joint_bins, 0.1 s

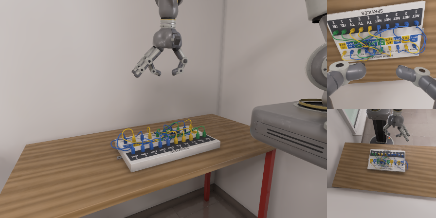R joints -33 9 2 106 -27 67 -64, 501 259 368, 17 -3 -98, 10 100 -1, 45, tips 0 -36 158, 30 125 157, 0 33 160, -30 125 157. Torso joints 813. Base. Camera -198 561 404, 90 -37 -23, -38 -92 -1

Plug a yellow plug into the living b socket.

128 129 128 127 125 133 124 74 128 128 128 128 128 128 128 128 128 128 128 128 128 128 128 128
